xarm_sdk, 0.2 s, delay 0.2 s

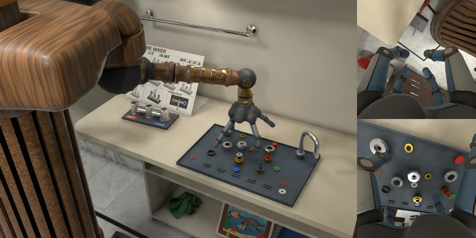R 655 -423 64, 0 0 -100, -65 -76 0, 164, tips 0 -93 179, 146 0 157, 0 90 179, -141 0 162. L 437 300 276, 0 0 -100, -26 -96 0, 60, tips 0 40 179, 39 0 179, 0 -40 179, -40 0 179. Base. Camera -692 -786 1067, 75 37 -54, 40 -91 -6
right.set_servo_cartesian([654.7, -422.7, 64.1, 179.8, 0.1, -40.8])
right.set_gripper_position(713)
right.move_thumb(0.0, -93.1, 179.1)
right.move_index(146.1, 0.0, 157.3)
right.move_middle(-0.2, 90.4, 179.1)
right.move_ring(-141.2, 0.1, 161.8)
left.set_servo_cartesian([436.5, 299.7, 275.5, -179.9, -0.1, -15.3])
left.set_gripper_position(261)
left.move_thumb(0.0, 39.8, 178.8)
left.move_index(39.4, 0.0, 178.7)
left.move_middle(0.0, -39.8, 178.8)
left.move_ring(-39.6, 0.0, 178.6)
base.move(0.0, 0.0, 0.0)

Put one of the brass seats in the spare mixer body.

right.set_servo_cartesian([653.8, -434.8, 68.2, 179.9, -0.3, -57.5])
right.set_gripper_position(592)
right.move_thumb(0.0, -81.3, 179.2)
right.move_index(145.9, 0.0, 157.7)
right.move_middle(-0.2, 72.1, 179.0)
right.move_ring(-145.8, 0.1, 157.3)
left.set_servo_cartesian([436.5, 299.5, 275.5, -179.9, -0.1, -15.3])
left.set_gripper_position(260)
left.move_index(39.7, 0.0, 178.8)
left.move_middle(0.0, -39.9, 178.5)
left.move_ring(-39.9, 0.0, 178.8)
base.move(0.0, 0.2, 0.0)
